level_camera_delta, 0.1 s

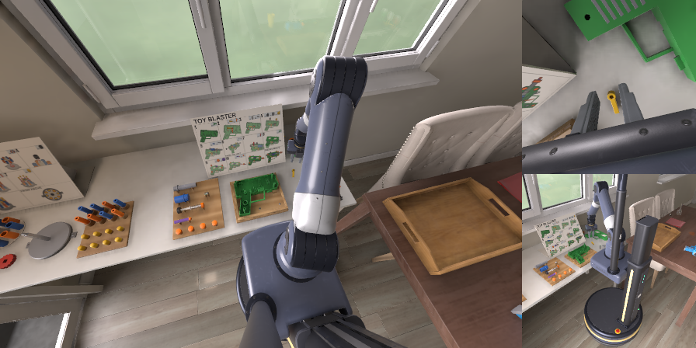R 179 715 530, 0 100 1, 99 0 -13, 30. Base. Head -13 58. Camera 1519, 0 85 53, 100 0 0

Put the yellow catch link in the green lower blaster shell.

R498511491500499500500 B500500500
